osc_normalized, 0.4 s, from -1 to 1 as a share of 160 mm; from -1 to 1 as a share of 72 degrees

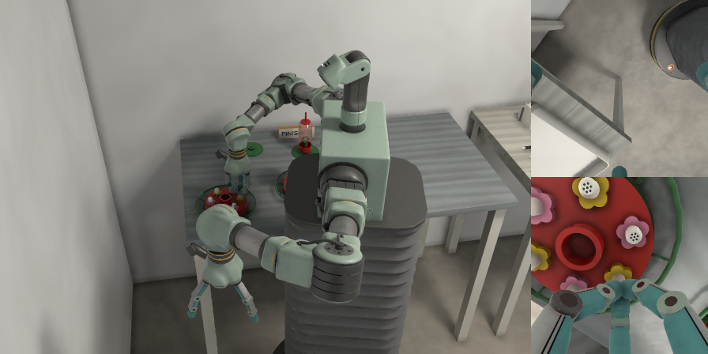R 383 -280 80, 0 0 -100, -87 -49 0, 0, tips 0 -5 147, 6 5 148, -7 5 148. L 302 423 317, 0 0 -100, 0 -100 0, 142, tips 0 82 147, 71 -41 147, -71 -41 147. Base. Camera 95 1287 1352, 10 -79 -61, -99 -11 -2

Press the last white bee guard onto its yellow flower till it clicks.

[0.003, 0.000, -0.122, 0.000, 0.000, 0.000, 1.00, 0.000, -0.030, 0.015, 0.034, 0.024, 0.025, -0.034, 0.024, 0.025, -0.003, 0.001, 0.001, 0.000, 0.000, 0.000, -1.00, 0.000, 0.000, 0.000, 0.000, 0.000, 0.000, 0.000, 0.000, 0.000, -0.002, 0.001, 0.000]
